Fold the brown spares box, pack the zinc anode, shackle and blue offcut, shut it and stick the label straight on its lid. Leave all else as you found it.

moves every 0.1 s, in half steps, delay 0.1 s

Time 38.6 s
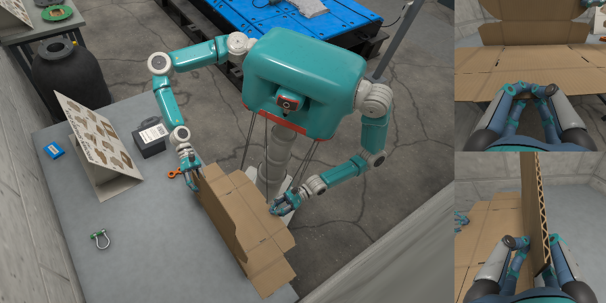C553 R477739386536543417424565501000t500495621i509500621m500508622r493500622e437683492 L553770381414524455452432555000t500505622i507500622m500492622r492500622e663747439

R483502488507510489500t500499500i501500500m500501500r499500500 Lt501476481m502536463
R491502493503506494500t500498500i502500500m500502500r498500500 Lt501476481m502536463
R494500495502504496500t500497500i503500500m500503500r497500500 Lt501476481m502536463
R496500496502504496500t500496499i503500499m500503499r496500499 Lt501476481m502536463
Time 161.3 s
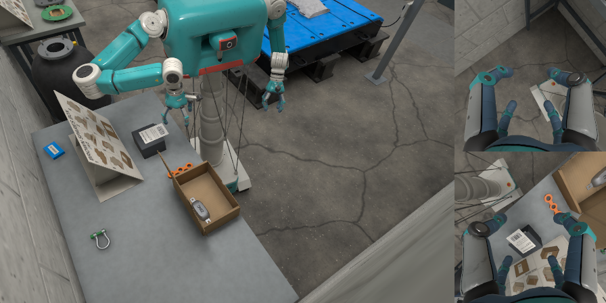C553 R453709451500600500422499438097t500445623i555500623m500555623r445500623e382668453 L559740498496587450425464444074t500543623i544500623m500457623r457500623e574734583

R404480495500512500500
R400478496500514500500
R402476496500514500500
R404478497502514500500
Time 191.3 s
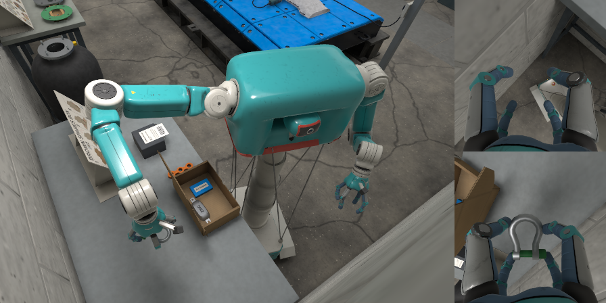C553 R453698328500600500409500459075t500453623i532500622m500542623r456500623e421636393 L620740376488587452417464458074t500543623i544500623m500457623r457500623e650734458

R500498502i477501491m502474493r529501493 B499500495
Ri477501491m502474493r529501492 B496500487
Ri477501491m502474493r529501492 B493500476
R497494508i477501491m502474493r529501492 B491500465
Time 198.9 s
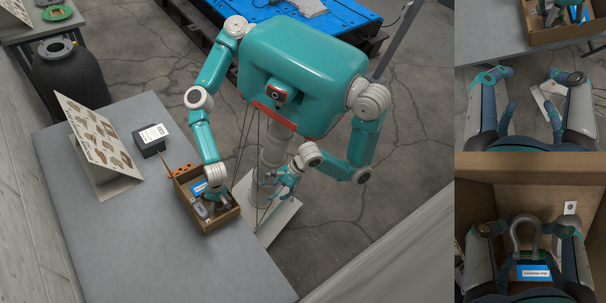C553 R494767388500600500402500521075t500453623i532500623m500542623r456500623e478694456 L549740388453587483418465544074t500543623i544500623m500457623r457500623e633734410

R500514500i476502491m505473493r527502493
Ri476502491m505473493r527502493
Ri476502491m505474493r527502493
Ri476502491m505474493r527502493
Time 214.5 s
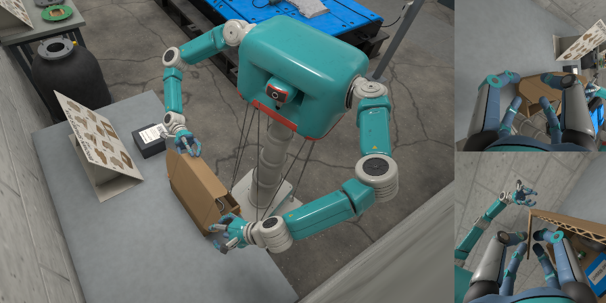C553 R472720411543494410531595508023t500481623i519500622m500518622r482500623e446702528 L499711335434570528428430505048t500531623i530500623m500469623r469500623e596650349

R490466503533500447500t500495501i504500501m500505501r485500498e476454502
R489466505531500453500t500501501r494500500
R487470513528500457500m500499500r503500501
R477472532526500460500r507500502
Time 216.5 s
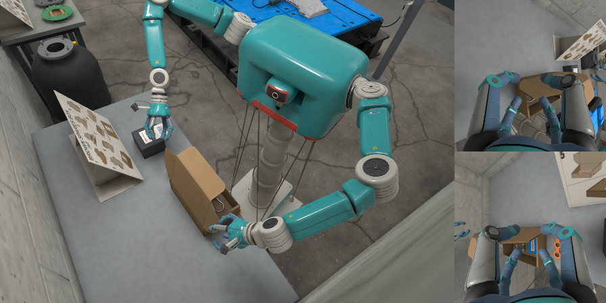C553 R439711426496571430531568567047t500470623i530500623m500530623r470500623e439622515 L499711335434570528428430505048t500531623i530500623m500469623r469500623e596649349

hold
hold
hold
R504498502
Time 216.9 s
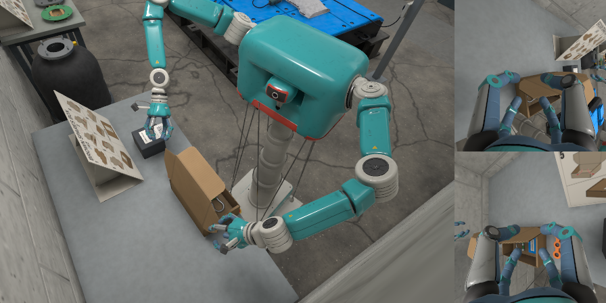C553 R439711426496571430531568567047t500470623i530500623m500530623r470500623e439622515 L499711335434570528428430505048t500531623i530500623m500469623r469500623e596649349

hold
hold
R513514491493494511500e485540509 L508512517489498507500
R522530482486488523500e473576513 L515526534481494512500
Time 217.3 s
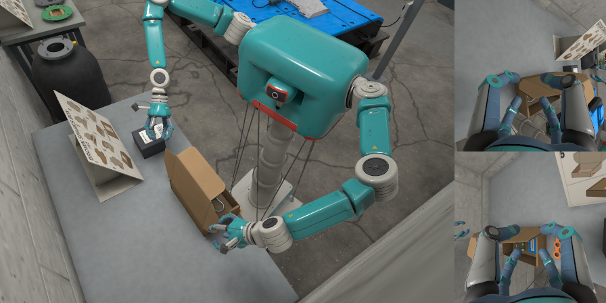C553 R439712425496570429529569566047t500470623i530500623m500530623r470500623e439622515 L499711336433570527429430506048t500531623i530500623m500469623r469500623e596649349

R524536480484488523500e476582502 L514532540479494514500
R520534476486490519500e483570488 L504532537481496512500
R519536474491494509500e488556479 L495536528489498507500
R513532473e493540471 L484534521
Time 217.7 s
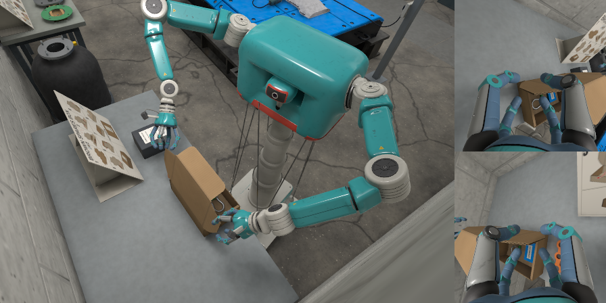C553 R444720420492562422513578561047t500470623i530500623m500530623r470500623e434638515 L501719343426566514435425514048t500531623i530500623m500469623r469500623e602648348

R510530475 L482534516
R510526479 L484528517
R507514489 L491516511
hold
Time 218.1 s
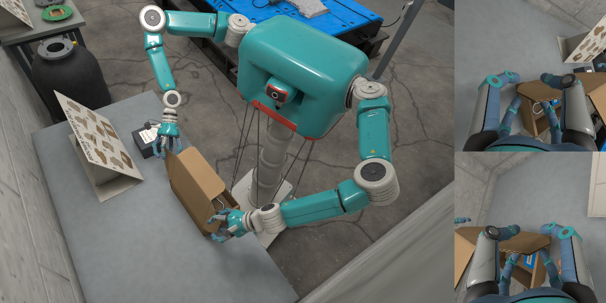C553 R446727415492561421513579560047t500470623i530500623m500530623r470500623e433645508 L497727346426566514436425514048t500531623i530500623m500469623r469500623e598653349

R502498502
Rt500505500i496500500m500495500r503500500 Lt500496500i496500500m500505500r504500500
Ri495500500m500494500r504500500 Lt500495500i495500500r505500500
Rt500505500i495500500 Lt500495500i495500500m500506500r505500500
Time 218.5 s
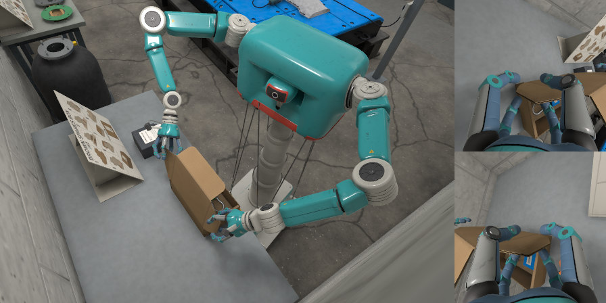C553 R446727415492561421513579560041t500473623i528500623m500527624r472500623e433646508 L496727347426566514436425514042t500528623i528500623m500472623r472500623e597654349

Rt500505500i495500500m500494500r504500501 Lt500495500i495500500m500506500r505500500
Rt500505500i495500500m500494500r504500501 Lt500495500i495500500m500506500r505500500
Rt500505500i495500500m500494500r505500500 Lt500495500i495500500m500506500r505500500
Rt500505500i495500500m500494500r506500500 Lt500495500i495500500m500506500r505500500
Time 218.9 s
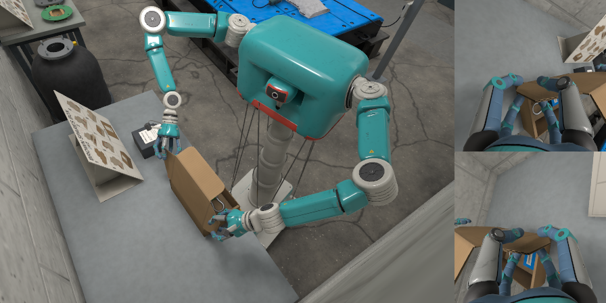C553 R446727415492561421513579560028t500479623i523500623m500521624r476500624e433646508 L497727347426566514436425514030t500522623i523500623m500478624r477500623e597654349

Rt500505500i495500500m500494500r506500500 Lt500495500i495500500m500506500r505500500
Rt500505500i495500500m500494500r506500500 Lt500495500i495500500m500507499r505500500
Rt500505500i495500500m500494500r506500500 Lt500495500i495500500m500502499r505500500
Rt500505500i495500500m500494500r506500500 Lt500495500i495500500m500500499r506500500
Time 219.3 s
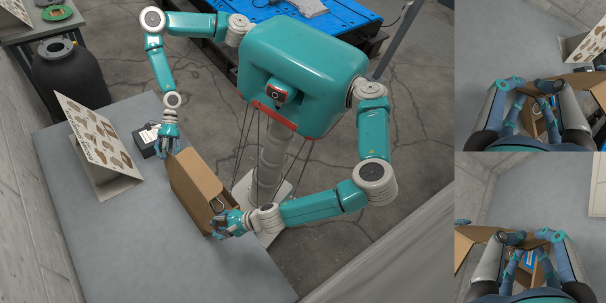C553 R446727415492561421513579560018t500484623i518500623m500515624r482500624e433646508 L497727347426566514436425514020t500517623i518500623m500483624r482500623e597654349

Rt500505500i495500500m500493500r506500500 Lt500495500i494500500r506500500
Rt500501500i494500500m500498499r506500500 Lt500495500i494500500r506500500
Rt500500499i494500499r506500499 Lt500495500i494500500r506500500
Ri494500500r507500499 Lt500500499i494500499r501500499
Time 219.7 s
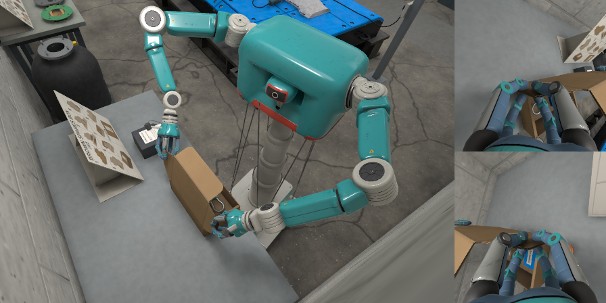C553 R446727415492561422513579560013t500486624i512500624m500513625r488500624e433646508 L497727347426566514436425514015t500511624i512500624m500483623r487500624e597654349

Ri494500499r503500499 Lt500500499i494500499
Rt500509496i489500494m500486493r512500493 Li494500499
Rt500518491i478500484m500476485r523500484 Li495500500
Rt500523485i471500475m500468475r531500474 Lt500492496i489500493m500511495r514500493
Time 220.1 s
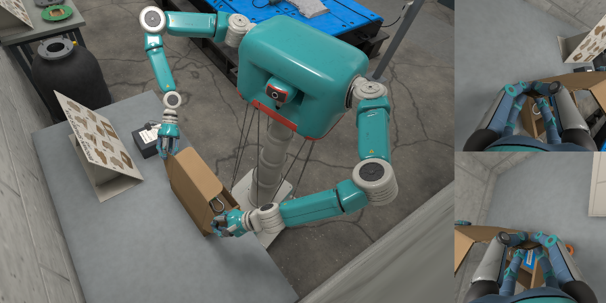C553 R446727415492562422513579560011t500488623i509500624m500512624r490500624e433646508 L496727347426566514435425514016t500511623i507500624m500482623r486500624e597654349

Rt500520486r531500475 Lt500484491i479500484m500522488r525500485
Rt500518488i472500477m500469476 Lt500480486i472500475m500529480r533500476
Ri473500478r529500477 Li472500475m500525482r530500477
Rm500471477 Lm500524483r529500478
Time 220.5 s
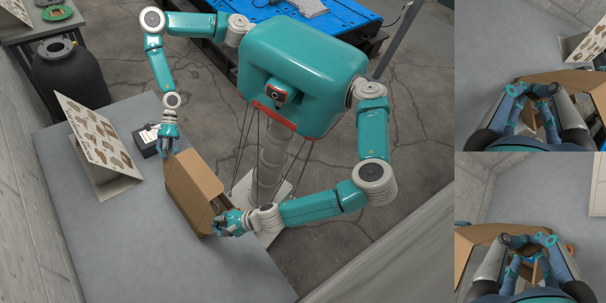C553 R446727414493562422513578561005t500491621i508500622m500509623r492500622e433646507 L496727347426566514435425514006t500507621i505500623m500488621r490500623e597654349

Lt500483488i473500476
hold
hold
R510498503495520489500 L505500507514476503500
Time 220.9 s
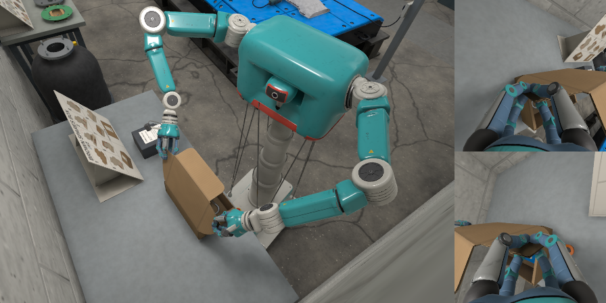C553 R446727414493562422513578561005t500491621i508500622m500509623r492500622e433646507 L496727347427566514435425514006t500507621i505500622m500488621r490500623e597654349

R516500504488540479500 L508504517528454505500
R522502504486548475500 L510504523533446507500
R524502502485548472500 L507504527533446507500m501522484
R528500499480548474500 L507504529533448511500i473500477m501522485
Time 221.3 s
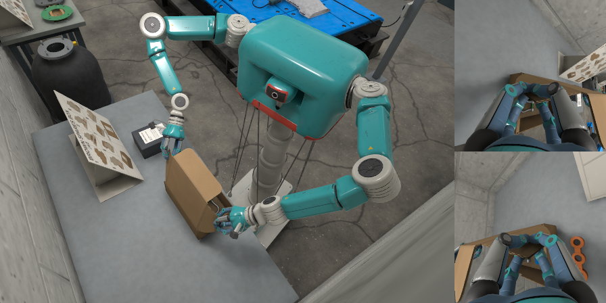C553 R449728415480558421541578547004t500491621i508500622m500509622r492500622e433652508 L498729350422562503439424478004t500507621i506500622m500489620r490500623e596650349

R532500497476550478500m500472479 L507502531532448517500m501521485
R535500491474554481500 L505502533528446521500m501521486
R535498487474554481500 L501500534526444523500i473501477m502521486
R534496483473554485500e528576438 L495498534522444522500m502520487r527501479
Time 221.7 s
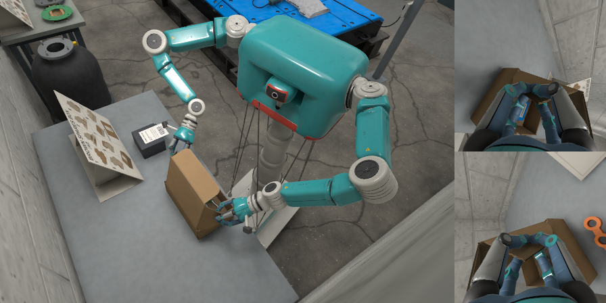C553 R454729414459550424566574512003t500491621i507500622m500508622r493500622e434667504 L498730356417553484465428441004t500507621i506500622m500490620r491500622e595652350

R532496477475556490500 L489498535518444524500t501483488i473501478m502520487r527501479
R529494473477556494500t500515490m500474479r527501477 L483496530512442523500t501483488i473501478m502520487r527501479
R527494472478556496500 L483494530508444519500t501483488i473501478m502520487r527501479
R528500485484544496500 L491500529505456515500t501483488i472501477m502520487r526501479
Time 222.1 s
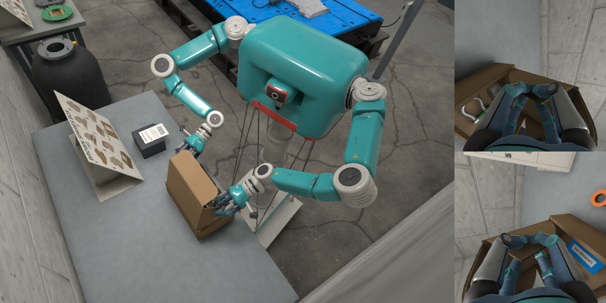C553 R459729410433542439568567471002t500492621i508500622m500508622r493500622e442683490 L496730362423545455506434425003t500507621i506500622m500490620r491500622e589664352

R528510497488528499500 L503512526503472512500t501483488i472501477m503520487r526501479
R535534513491508505500i472501477m500474480r527501477 L524536526497490512500t501483488i472501477m503519487r526501479
R541556528491494509500 L539558528491504511500t501484488i472501477m503519487r526501479
R535566528493490511500 L536566524489508511500t501484488i472502477m503520486r526502479
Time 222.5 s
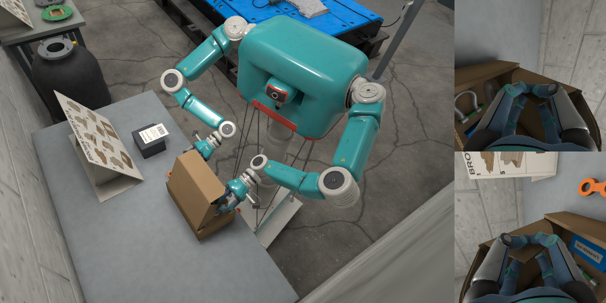C553 R465735411423537448561565455002t500493621i508500622m500508622r493500622e451694481 L499735367428538443524436427003t500506621i506500622m500490620r491500622e583675356

R522560520497492510500e522530502 L525558514489508509500t501484488i472502477m504520486r526502479e509548515
R513538511t500513492i472501477r527501478 L513534507t501484488i472502477m504520486r526502480
R506518505502498500500 Lt501484488i472502477m504520486r526502480
R502508502502498498500 Lt501484488i472502476m504520486r525502480
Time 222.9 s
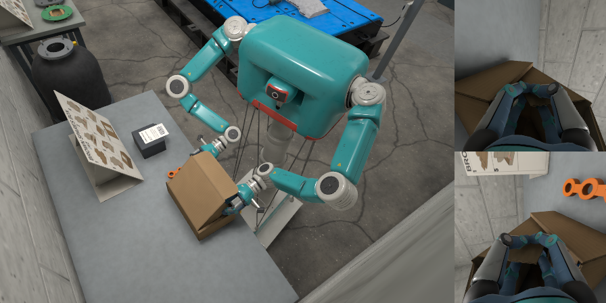C553 R468744414423530444558567455001t500493620i507500622m500508622r493500622e455700482 L503745369423530444525433430003t500506620i506500622m500490620r492500622e585685359

Lt501484488i472502476m504520486r525502480
Lt501488492i478502484m502515490r520502487
L502496500502502498500t500496497i492501495m501505497r507501496
Ri472501476m500473479r527501477 L502496498502502496500t500501500i501500500m500499500r499500500
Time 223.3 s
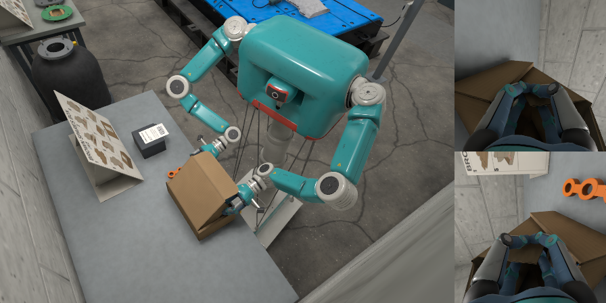C553 R468744414423529444558568455001t500493620i507500622m500508622r493500622e455700482 L503745369423531444524433430003t500506620i506500622m500490620r492500622e585685359

Ri472501476r527501477 L502494496502502496500t500502500i502500500m500498500r498500500
Ri472501476r527501478 L503492494502504496500t500500499i500500499m500499500r500500499
Rt500512493i472501476r527501478 L505490494502502496500t500501500i500500499m500499500r499500500
Ri472501476r528501478 L508488501t500507500i508500499m500493500r493500500
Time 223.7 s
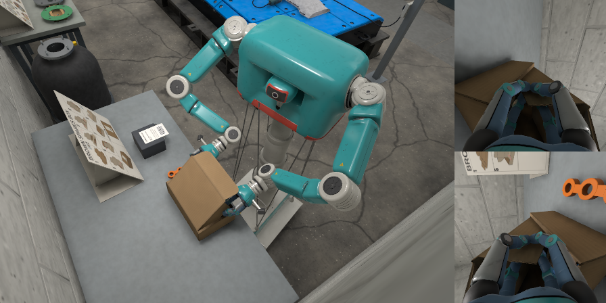C553 R468744414423529444558568455001t500493620i507500622m500508622r493500622e455700482 L504745368423534446521433428007t500509621i509500623m500488621r489500622e587683358

Ri472501476r528501478 L523480514502500496500t500518501i520500499m500484501r483500500
Ri472501476r528501478 L538472524t500508502i511500500m500493502r491500501
Ri472501476r528502478 L540472522502500496500t500511502i512500501m500488502r489500501
Ri471502476r528502478 L537476514502500496500t500514502i514500501m500484502r485500501
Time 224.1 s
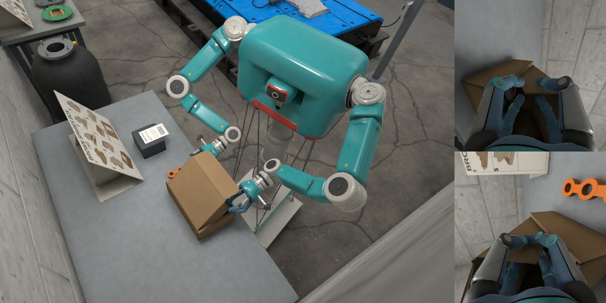C553 R468744414423529444558568455001t500493620i508500622m500508622r493500622e455700482 L510741372423536447519434427030t500521622i522500622m500478622r478500623e589680356

Ri471502475r528502478 L535478487503500494500t500515501i514500501m500485501r481500500
Ri471502475r528502478 L538478465505500492500t500503500i503500500m500498500r491500500e539456476
Ri471502475r528502478 L536474459507500493500t500505500i506500500m500495500r488500499e541446476
Ri471502475r528502478 L528466465509500489500t500512500i512500500m500488500r482500498
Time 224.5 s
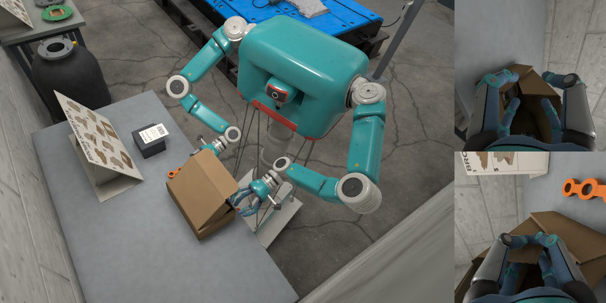C553 R469744414423529444558568455001t500493620i507500622m500508622r493500622e455700482 L518736368425542448516435425053t500533623i533500623m500466623r464500623e596674352

R502504502i471502475r528502478 L512448479514500479500t500517500i517500500m500484500r480500498
Ri471502475r528502478 L499430492519500472500r491500500
Ri471502475r528502478 L488416501523500466500r499500501
Ri471502475r528502478 L483414506526500464500r503500501
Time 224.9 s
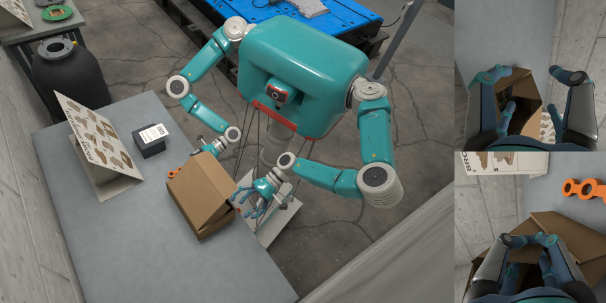C553 R469744414423529444558568455001t500493620i508500622m500508622r493500622e455700482 L519722364436563456504445417084t500549624i548500623m500452624r448500622e601650348

Ri471502475r528502478 L468430517523500468500r503500501e463392525
Rt500511494i471502475m501473479r528502478 L449452529519500474500
Ri471502474m501473479r528502477 L430472541514500477500
Ri471502474m501473479r528502478 L421482549514500479500
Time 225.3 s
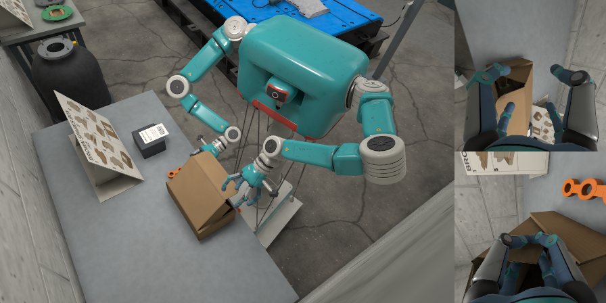C553 R468744414423529444558568455001t500493621i508500622m500508622r493500622e455700482 L511711369449579465494456410085t500549623i549500623m500451623r450500623e593634353

Ri471502474m501473479r528502478 L419486550514500481500
Ri471502474m501473479r528502478 L423490549514498481500
Ri471502474m501473479r528502478 L438502542510500485500
Ri471502474m501473479r528502478 L455514532507500489500
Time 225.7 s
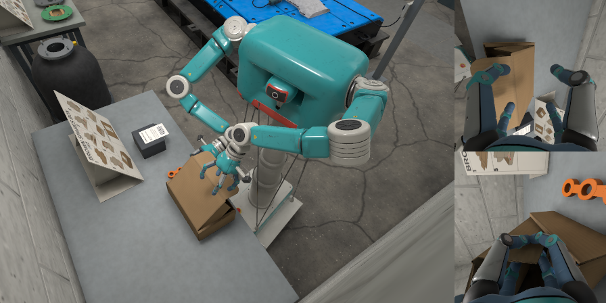C553 R468744414423529444558568455001t500493621i508500622m500508622r493500622e455700482 L494710379461588473489467406085t500549623i549500623m500451623r450500623e575631362

Ri471502474m501473479r528502478 L466524523507500493500
Rt500509495i475502480m501478484r523502483 L474526520505500494500
R504504502502500496500t500503499i489501494m500491495r510501495 L485516513
Rt500499500i501500500m500501500r499500500 L495504506
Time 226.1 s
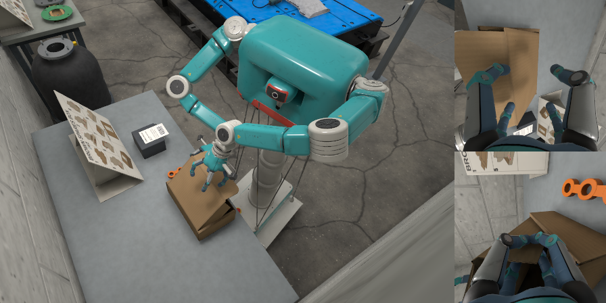C553 R469744414423529444558568455002t500493621i508500622m500508622r493500622e455700482 L487715384467591477487471405085t500549623i549500623m500451623r450500623e565636368

R506502503505502494500t500498500i502500500m500502500r498500500
R508502505505502494500t500501499i500500499m500499499r501500499
R510498505502502496500t500500499i500500499m500500499r500500499
R513494509502502496500t500496500i505500500m500505500r495500500
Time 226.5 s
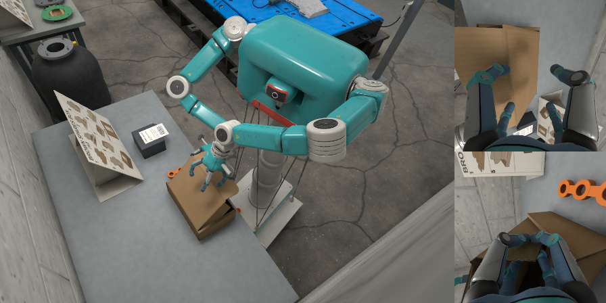C553 R469745415422533446559567455006t500490622i510500622m500510623r490500622e456701482 L486715385467591477487471405085t500549623i549500623m500451623r450500623e564637368

R530482519505500494500t500484501i517500500m500518500r483500500
R543470530t500490501i509500500m500509500r491500500
R537472532502500496500t500489501i512500501m500511501r489500501
R521478528502500496500t500487501i514500501m500513501r487500501
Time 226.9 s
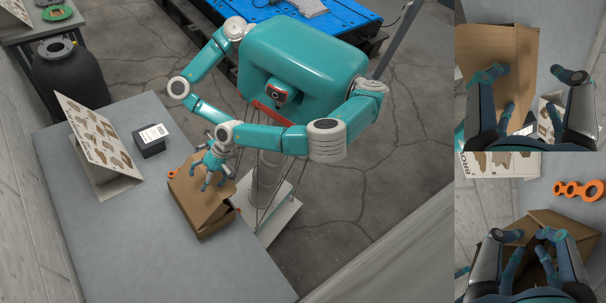C553 R476741420423536447561566457029t500478622i521500622m500520622r480500622e456702482 L486715385466591477487471405085t500549623i549500623m500451623r450500623e564637368

R501478534502500496500t500486501i515500501m500516501r485500501e487508531
R481478546505500494500m500512500r488500500e475506552
R473480552505500492500
R475480546505500494500
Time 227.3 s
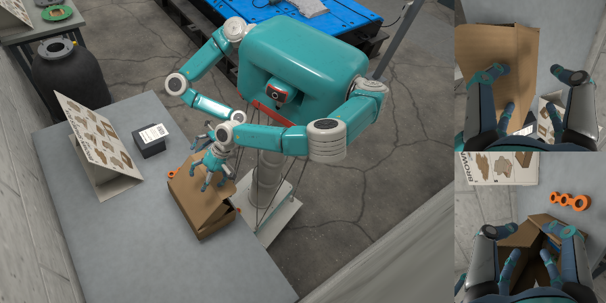C553 R474737430426542448565564459057t500464623i535500623m500535623r465500623e452702491 L486715385466591477487471405085t500549623i549500623m500451623r450500623e564637368

R485486527
R495494510
R500498502500502500500
hold
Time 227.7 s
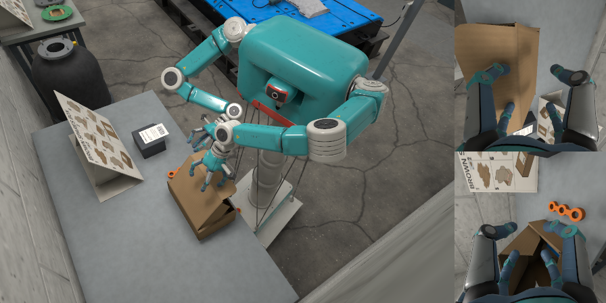C553 R472735433426544449566564460059t500464623i536500623m500536623r464500623e449700494 L486715385466591477487471405085t500549623i549500623m500451623r450500623e564637368

L504498502
L519494512
L538492524498502504500m500499500e515474495
L547490529497504506500e519474492
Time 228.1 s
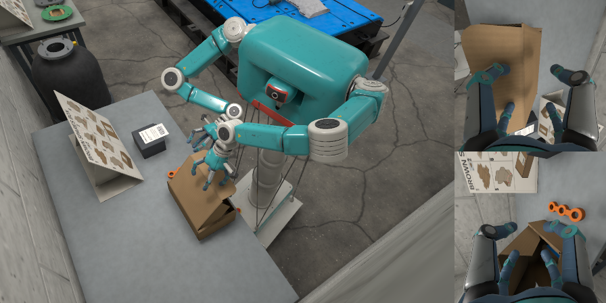C553 R472735433426544449565564459059t500464623i536500623m500536623r464500623e449700494 L489715386466591477487471405085t500549623i549500623m500451623r450500623e565636368

L545492529
L528508519500502498500
L509526507502502496500
L496538500502500496500
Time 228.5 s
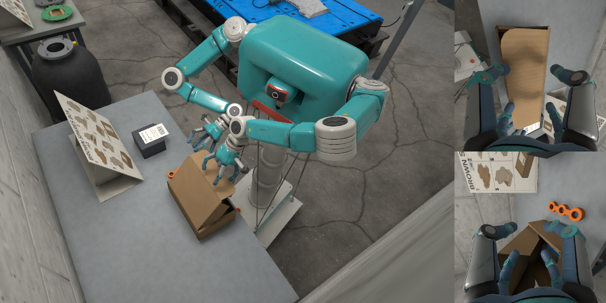C553 R472735433426544449565564459059t500464623i536500623m500536623r464500623e449700494 L497716391465591477485470406086t500549623i549500623m500450623r450500623e568633366

L491538493
L485536488
L479534486
L478538482500500498500
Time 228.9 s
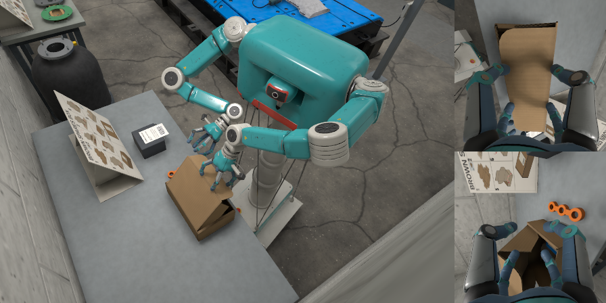C553 R473735433426544449565564459059t500464623i536500623m500536623r464500623e449700494 L493725389465591478485471405086t500549623i549500623m500450623r450500623e565641367

L476536480
L483526486
hold
hold
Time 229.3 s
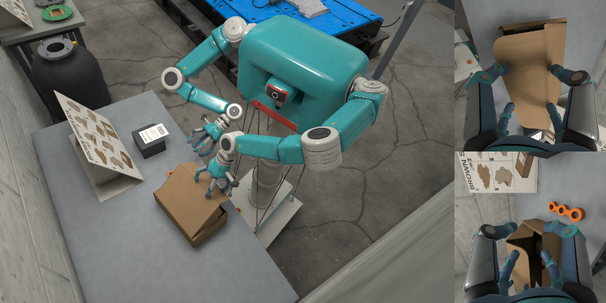C553 R472735433426544449565564459059t500464623i536500623m500536623r464500623e449700494 L490730387465591478484472405086t500549623i549500623m500450623r449500623e563645367

Lr502500501
hold
hold
Lr503500501
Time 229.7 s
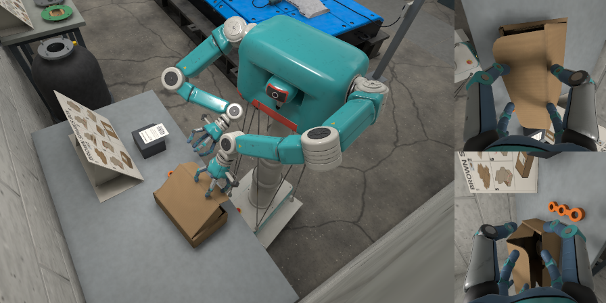C553 R472735433426544449565564459059t500464623i536500623m500536623r464500623e449700494 L490730387465591478484472405086t500549623i549500623m500450623r449500623e563645367

R498500500
hold
Lr503500500
hold
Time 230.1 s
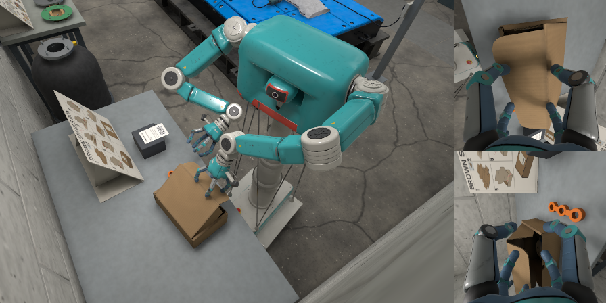C553 R472735433426544449565564459059t500464623i536500623m500536623r464500623e449700494 L490730387465591478484472405086t500549623i549500623m500450623r450500623e563645367

hold
R476486496508492485500t500503499i496500499m500497499r503500499 Lr503500500
R453474491517484468500t500511497i485500496m500486496r514500497
R435464488524480456500t500504499i494500499m500495499r505500499
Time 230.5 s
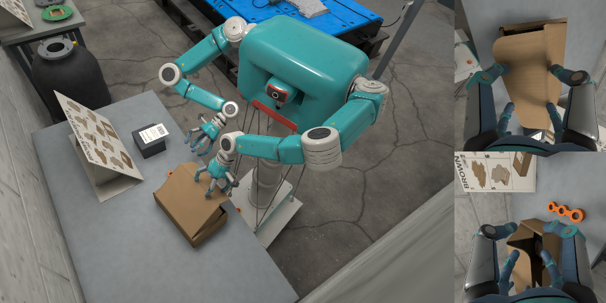C553 R468734432432552448572560465056t500465623i534500623m500535623r465500622e447698497 L490730387465591478484472405086t500549623i549500623m500450623r450500623e563645367

R425460483527476450500t500511497i484500495m500484496r515500496
R424456475527476448500t500496502i506500502m500505502r495500502
R427454469525478448500
R430452455523482452500 Lr503500501
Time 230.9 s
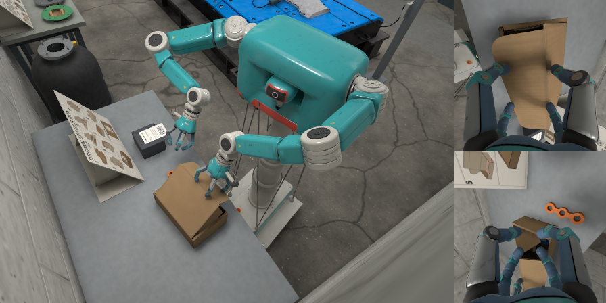C553 R451725427470584454595529491045t500470623i528500622m500528622r471500622e433669514 L490730387465591478484472405086t500549623i550500623m500450623r450500623e563645367

R435454441520488456500t500497500
R449460427513494465500
R462470416508500477500
R473492411505506488500 Lr503500500
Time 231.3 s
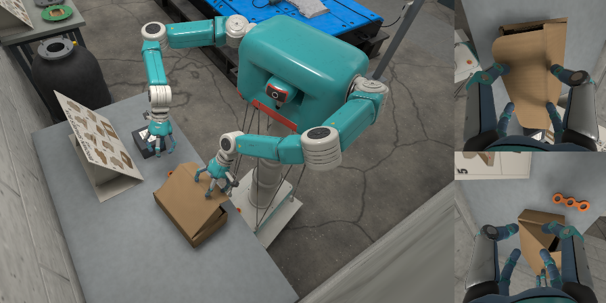C553 R440717414494592462600506498052t500467623i533500623m500533623r467500623e433662507 L490730387465591478484472405086t500549623i550500623m500450623r450500623e563645367

R481510406502508498500
R486532414502504504500
R485550422501498508500
R480568436503492508500
